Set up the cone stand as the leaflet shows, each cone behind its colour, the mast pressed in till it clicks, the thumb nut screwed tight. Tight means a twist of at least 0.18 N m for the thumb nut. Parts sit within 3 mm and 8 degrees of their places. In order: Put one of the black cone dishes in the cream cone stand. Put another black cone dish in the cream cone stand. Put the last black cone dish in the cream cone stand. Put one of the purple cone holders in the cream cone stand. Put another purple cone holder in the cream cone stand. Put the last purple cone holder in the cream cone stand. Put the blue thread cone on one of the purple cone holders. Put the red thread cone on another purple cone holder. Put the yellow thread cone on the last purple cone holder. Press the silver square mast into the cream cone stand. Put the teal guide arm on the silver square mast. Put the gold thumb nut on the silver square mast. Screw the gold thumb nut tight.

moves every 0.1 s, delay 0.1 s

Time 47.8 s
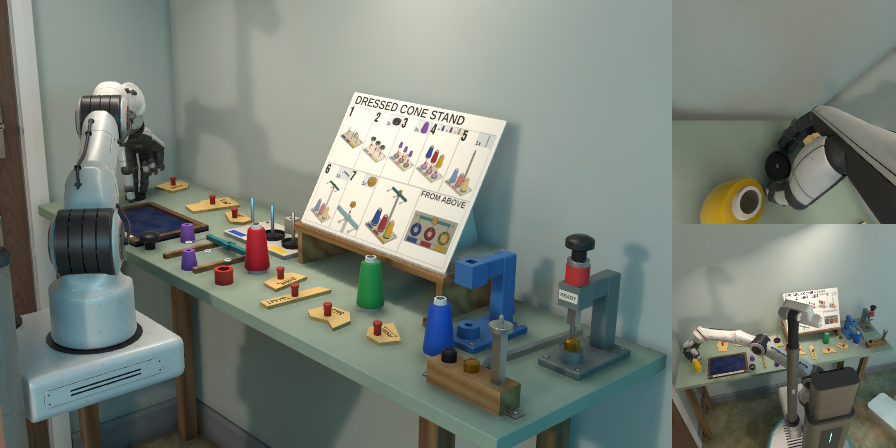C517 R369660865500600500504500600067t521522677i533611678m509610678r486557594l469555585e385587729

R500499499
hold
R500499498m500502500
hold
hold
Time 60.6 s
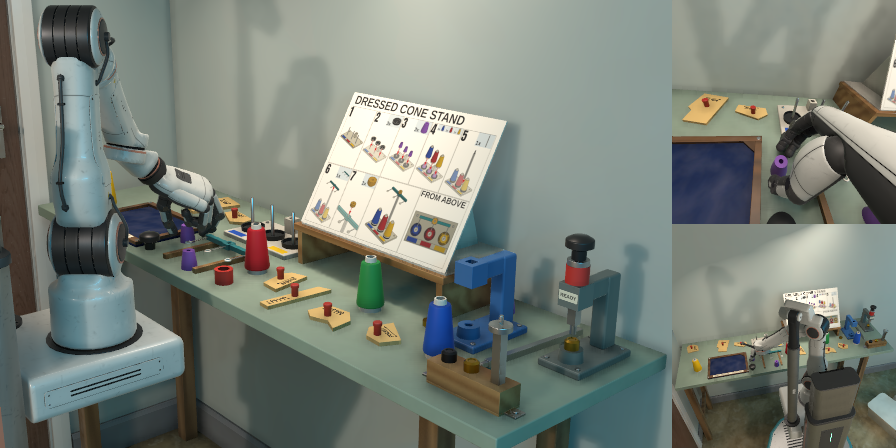C517 R418657773489591540596500527042t521535677i533599678m509598678r486557594l470555585e394537653

Rt500512500i500489500m500487500
Rt500506500i500489500m500494500
Rt500502499i500501500m500499499
Rt500507497i500501499m499497497r500500497l500500497
Rt501511496i499500498m499495497r500500496l501500496
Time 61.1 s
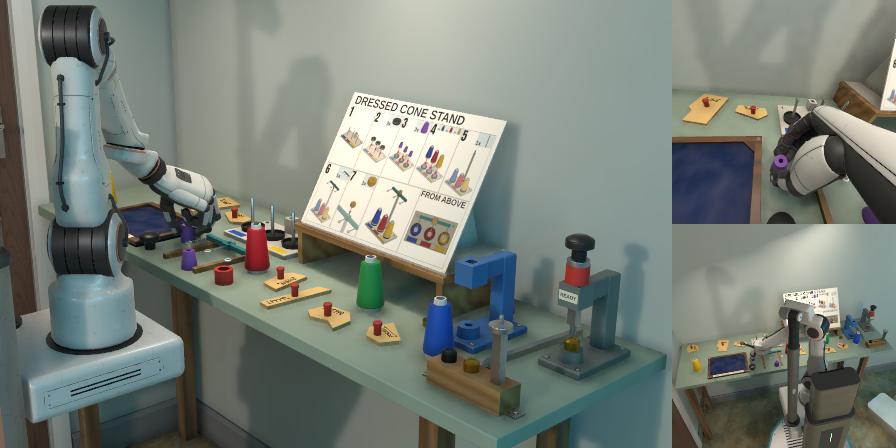C517 R418657773489591541596500527023t521544677i534588678m509589679r486557594l470555585e394537652

Rt500508498m500495498r500500496l501501496
Ri499497499m500494498r500500496l501501496
Rr500500496l501501496
Rr500500496
Rt500508498i500498500r500501496l500501497
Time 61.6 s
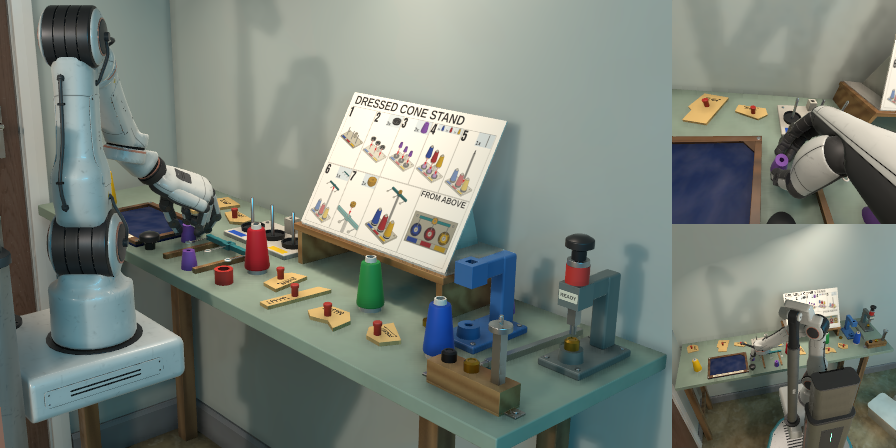C517 R418657773489591540596500527021t522545676i533588677m509589678r486557587l470557578e394537653

R500498499
R500490499r499501496l500501497
R501481500500502500500
R503474501500511500500r499501497l500501497
R505472502500520500500t500509498i500497499m500494498r500502498l500501498
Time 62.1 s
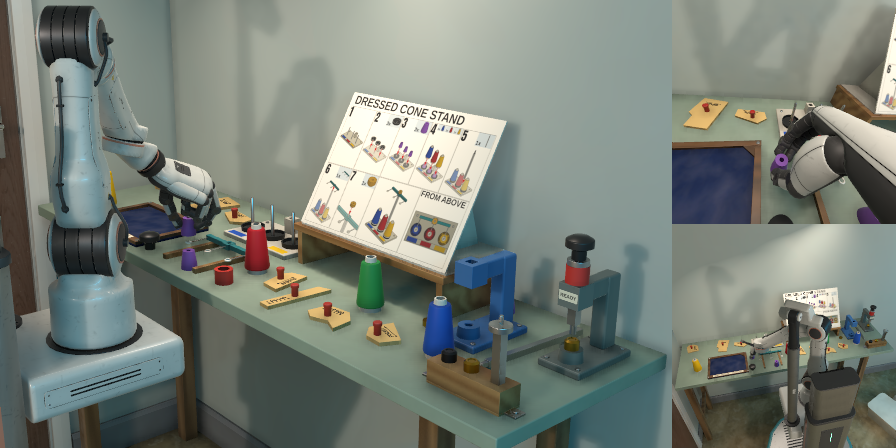C517 R419651773490591541597500524021t522545676i533588677m509589678r486558582l470558574e394537650

R510472505500527500500t500510497m500493498
R515473507500530500500t500511497i499496499r500502499l500501499
R520473510499528500500r499502499
R523474511499524500500m500492497
R521480509500517500500
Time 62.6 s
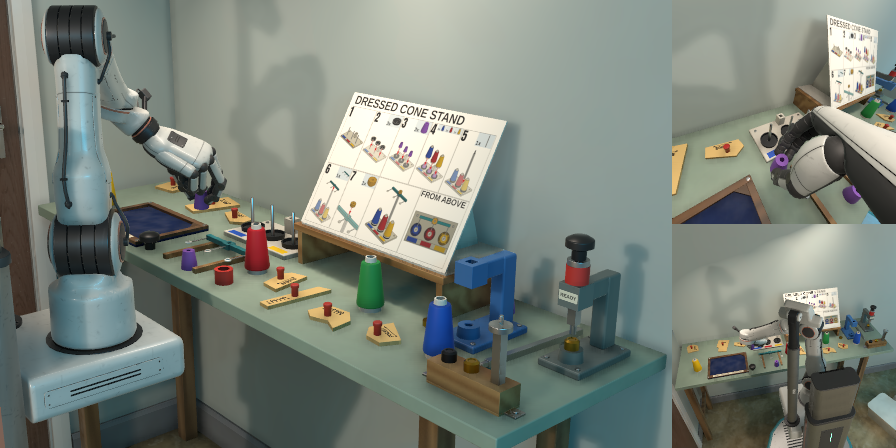C517 R427636777510591541597500476021t521546676i533588677m509589678r486561580l469560572e393537659

R516486506500511500500
R512490504500508499500
R510491504500507499500
R514488505500510499500
R521483508500515500500t500507498i500498499m499494497
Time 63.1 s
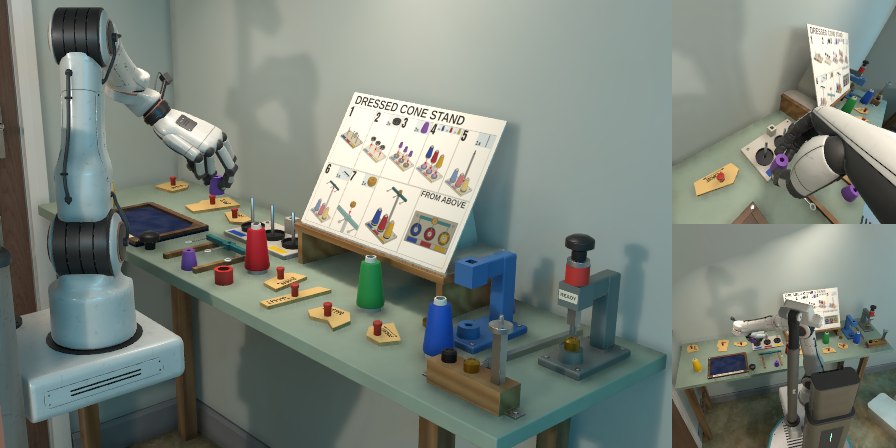C517 R436628780519591537589500455021t521546676i533587677m509589678r485561580l469560572e394539670

R529482512500522500500
R534486513500527499500t500509497m499493497
R532499511500528499500t500511497i500497499
R526511507500525499500
R517518504500516499500m500493497
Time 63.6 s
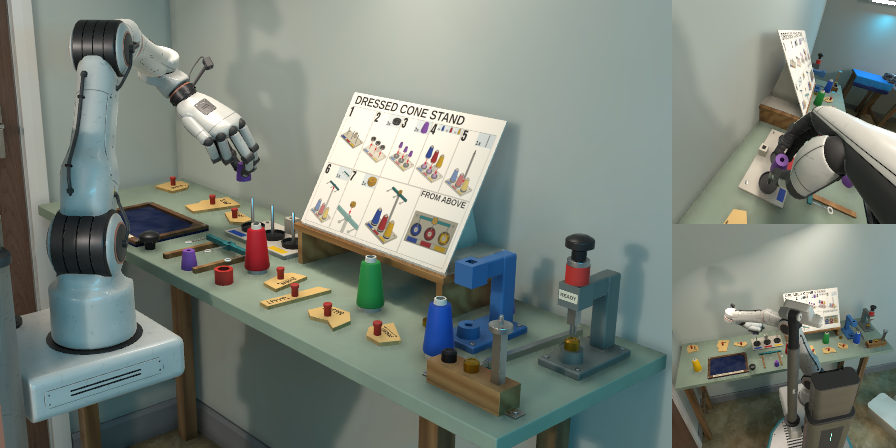C517 R452625786533591524560499420020t521546676i534587677m508588678r485561580l469560572e398549693

R507519501501507499500
R501511499
R500503498
hold
hold
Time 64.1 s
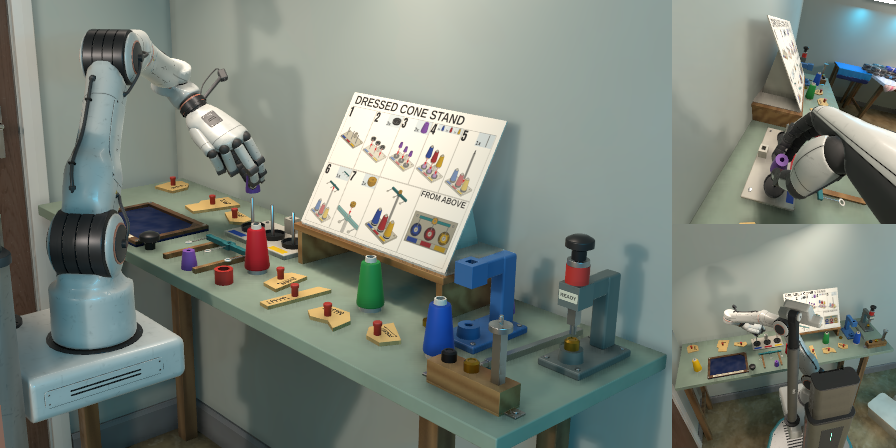C517 R454631786535591523555499417020t521546676i534587677m509588678r485561580l468560572e399551697

R500500499
R499501500498500501500
R499503500497500501500
R500504501496500501500
R500504500497500501500
R500505500498500501500
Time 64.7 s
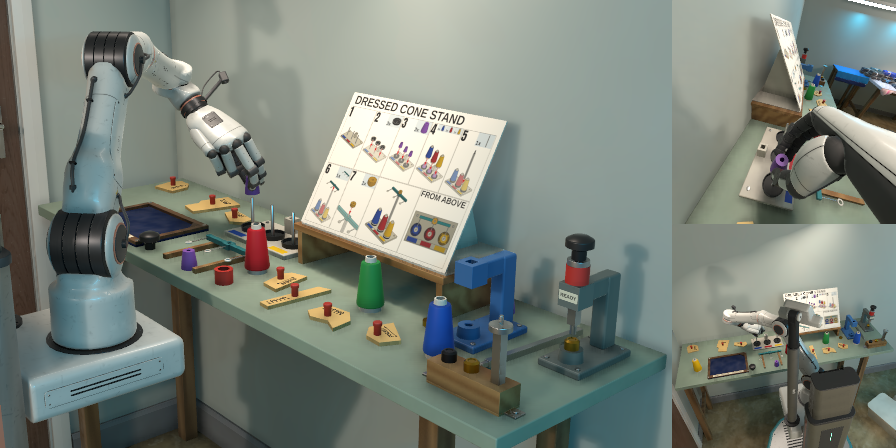C517 R454632787534592519555497417020t521546676i534587677m509588678r485561580l469560572e399553699

R500504499499500500500
R500504499
R499505499
R500505499
R500504498
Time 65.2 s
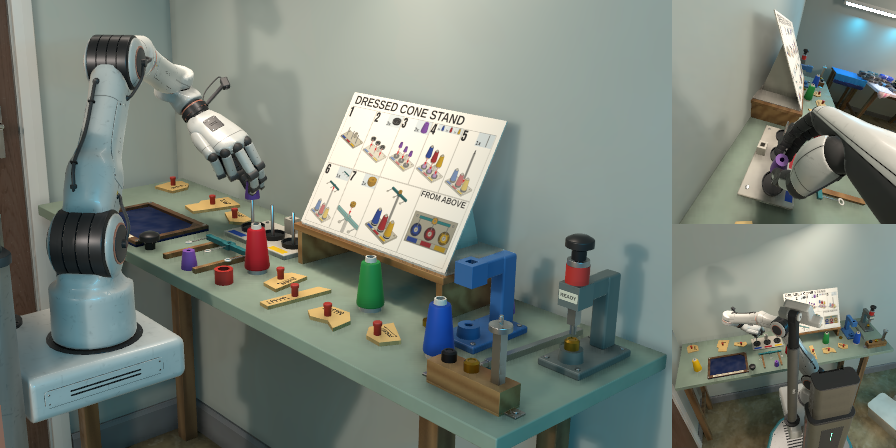C517 R453635787534593517555495417020t521546676i534587677m509588678r485561580l469560572e399554701

R500502498
hold
hold
R500506499
R500514499
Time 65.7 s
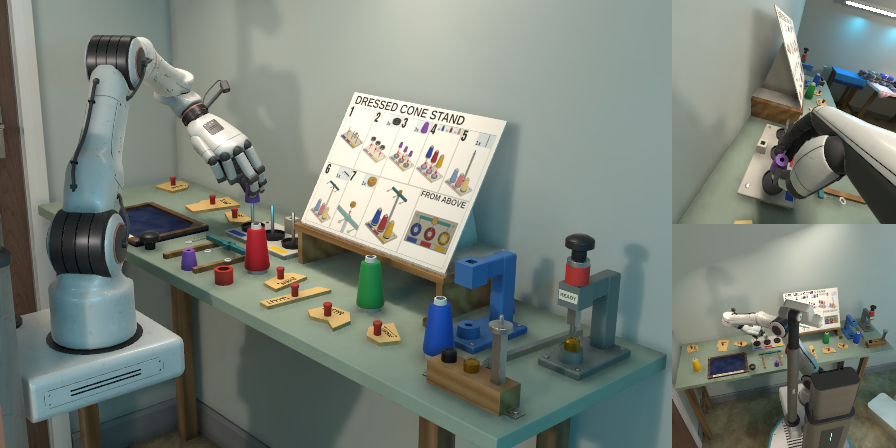C517 R454637787534593517555495417020t521546676i534587677m509588678r485561580l469560572e399554702

R500523499
R500527499
R500525499
R500518498
R499512498
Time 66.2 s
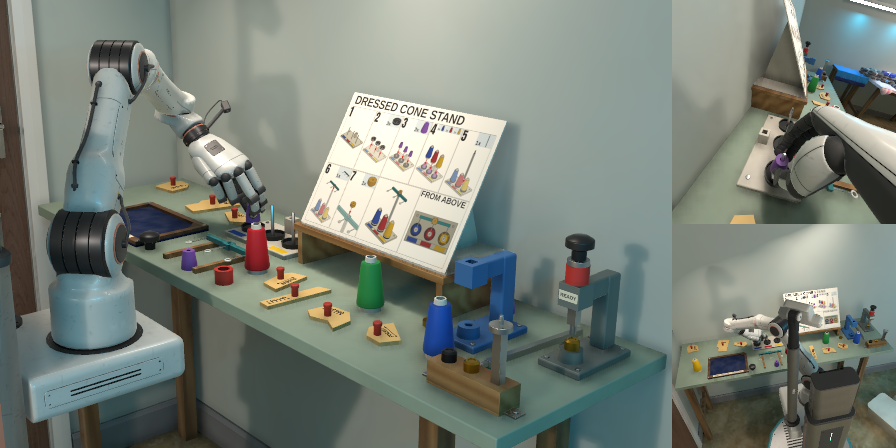C517 R454649787534593517555495417020t521546676i534587677m509589678r485561580l469560572e400557705

R499508499t501508499m500494498
R500503499t500503499i500499500m500498499
R500501499t500499500i500501500m500501500
Ri500501500m500501500
Rt500498500i500502500m500502500
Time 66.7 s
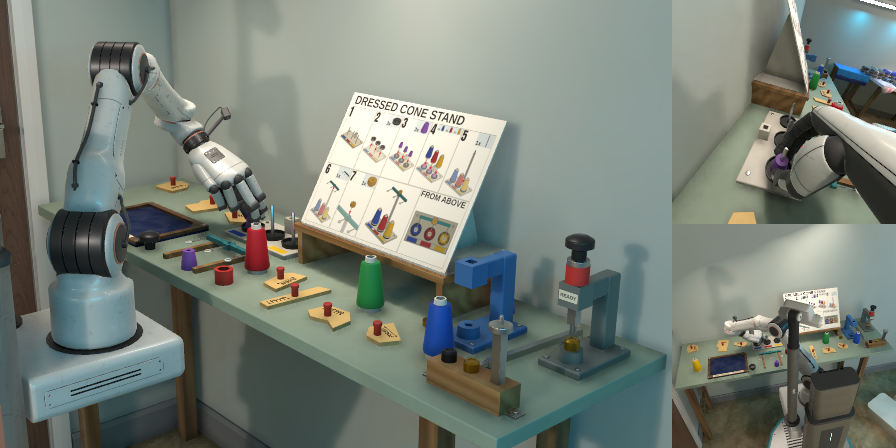C517 R453653787534593517555495417023t521545676i534588677m509590678r485561580l469560572e400558706

Rt500498500i500503500m500502500
Rt500494500i500505500m500505500r500499502l500499502
Rr500500505
Rt500496500i500503501r500498505l501497507
Rt500498500r500497509l502496506
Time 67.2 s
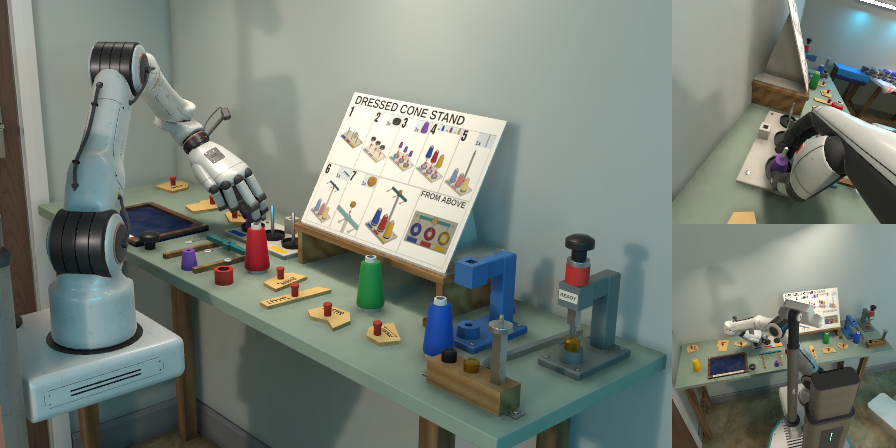C517 R453653787534593517555495417034t521539676i534594677m509595678r485560583l468559574e400558706

Rr500498507l501498507
Ri500501500r500499507l500501504
Rr500500503l501501504
Rr500500502
Rr500500501
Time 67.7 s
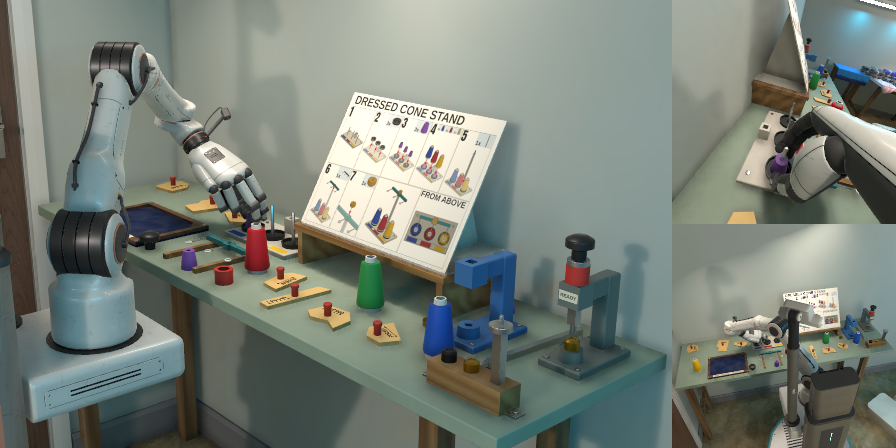C517 R453653787534593517555495417036t521538676i534596678m509595678r486557593l470556584e400558706

R500497499l500499501
R500490499
R499482497500501500500t501497500i500503500m500503500
R493474489501504499500t501495500i500504500m500505500l501500500
R485471479502507499500
R477476466502510498500
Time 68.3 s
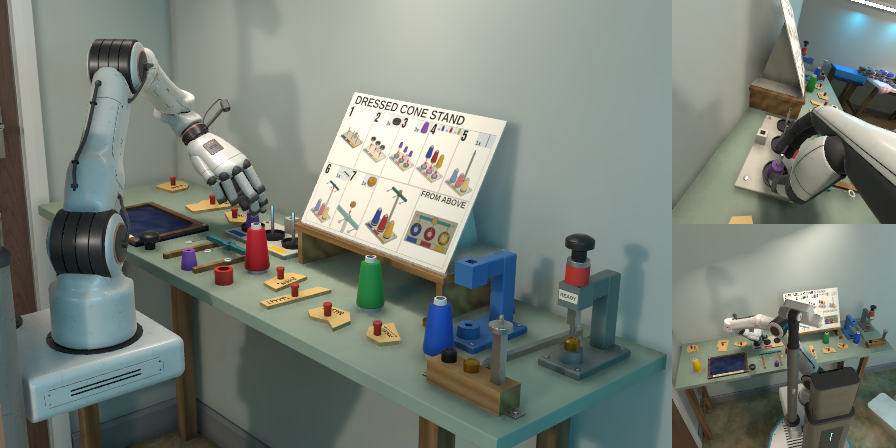C517 R452646785535592516553495415041t521535676i534598678m509598678r486557593l469555584e399555703

R473484455502511498500
R475490452501510498500
R479493456501508499500
R485497467500506500500
R491498478
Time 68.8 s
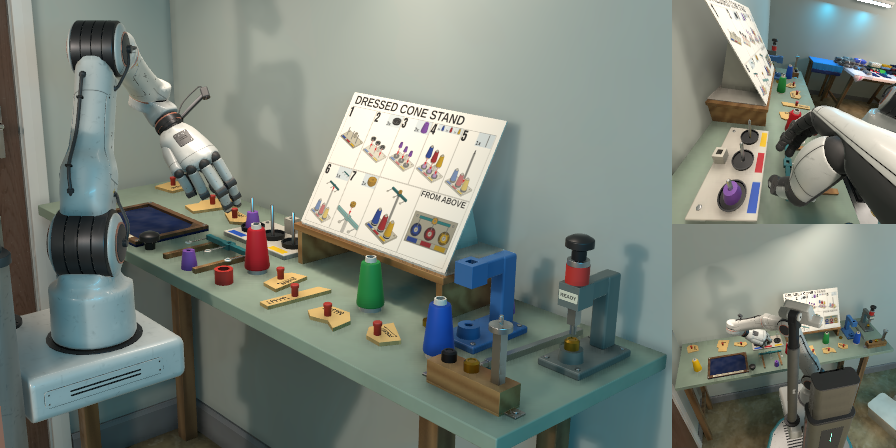C517 R440638764540590515539498408046t522533676i534600678m509600678r486557594l470556584e395545687

R494499484499503500500
R494499483
R490499475500504500500
R485499465500505500500
R480500455501507500500
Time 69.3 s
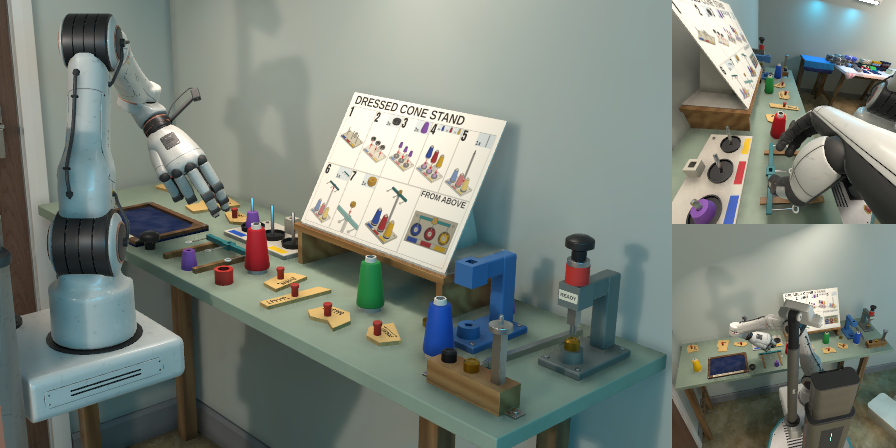C517 R435637751541590513532499405046t522533676i534600678m509600678r486557594l470556584e394541676

R478502450501509500500
R480510454500510501500
R484518464499509502500
R490522479499506502500
R496519491
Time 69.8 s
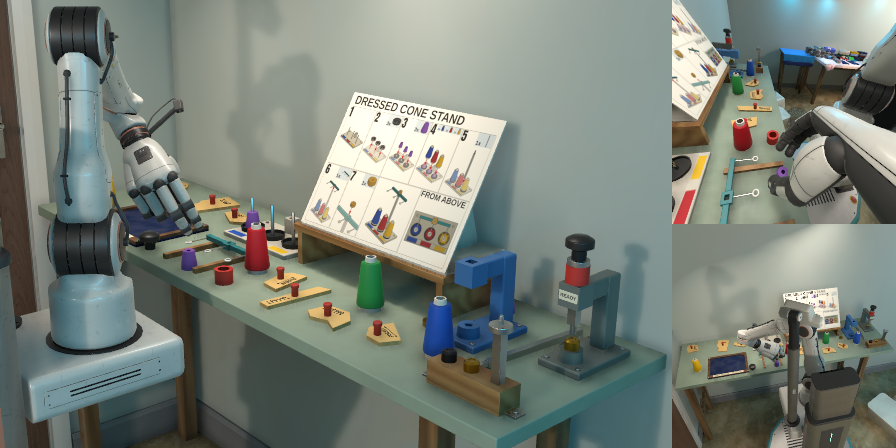C517 R425643729542590508518500402046t522533676i534600678m509600678r486557594l470556584e393538665

R500511497
hold
R501500499
hold
hold
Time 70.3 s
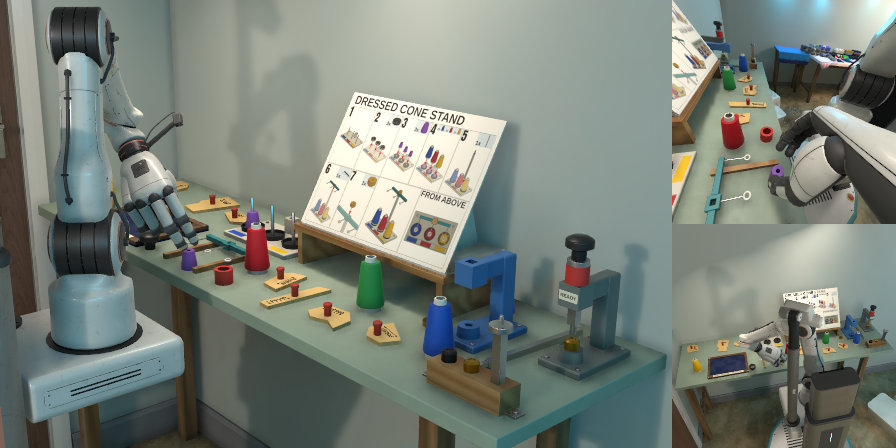C517 R424647728542591507517500401046t522533676i534600678m509600678r486557594l470556584e393539667

hold
R500508500
R500518500
R501522499
R501520499
R500511499
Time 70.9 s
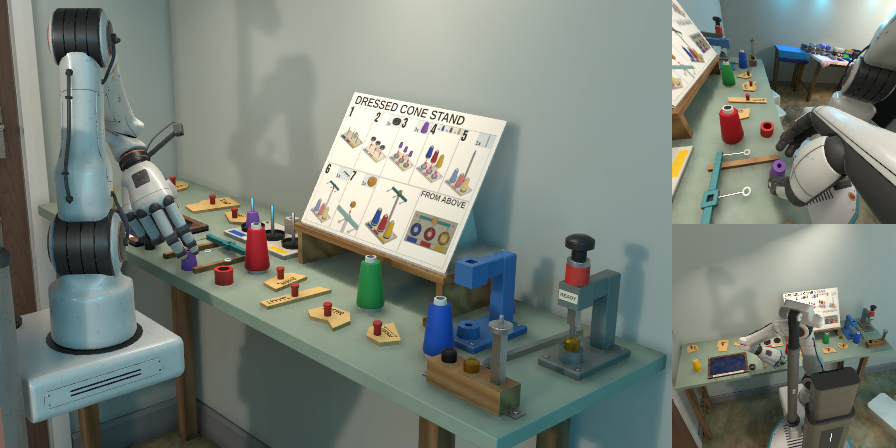C517 R424654728542591507517500401046t522533676i534600678m509600678r486557594l470556584e393540671

hold
hold
hold
Rt500503500i499497500m500497500
Rt500509500i499491500m500491500
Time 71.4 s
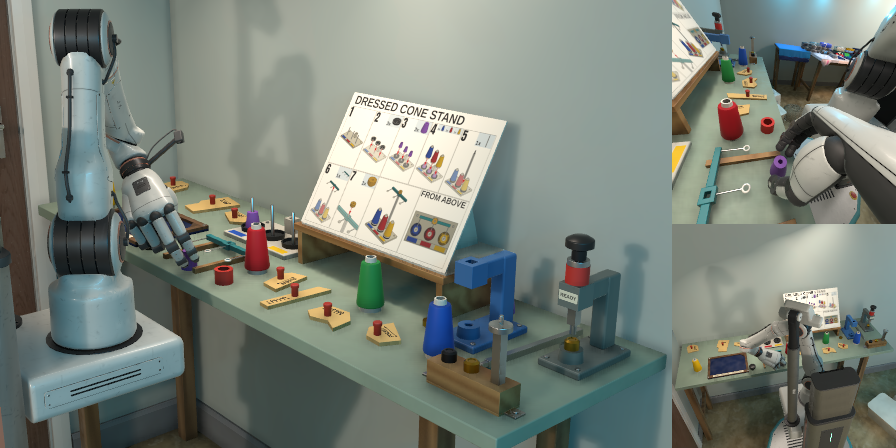C517 R424656728542591507517500401045t522533676i534599678m509600678r486557594l470556584e393540672

Rt500512500i500488500m500487500
Rt500511501i500488500m500487500
R501500499t500510501i500494500m500494500
Rt500497500i500494500m500499499
Rt500504498i500497499m500496498
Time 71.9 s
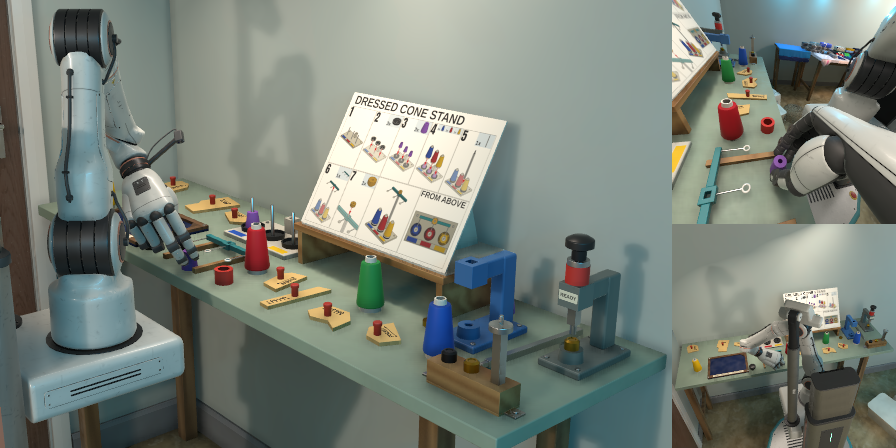C517 R424656728541591507517500401022t522544678i534587679m509588679r486557594l470556584e393540672

Rt500508496i499495498m500494497r500500496l500500497
Rt500511497i499498498l501500496
Ri499497499r500500496l501501496
Rt501509498r500500496l501501496
Rr500501496
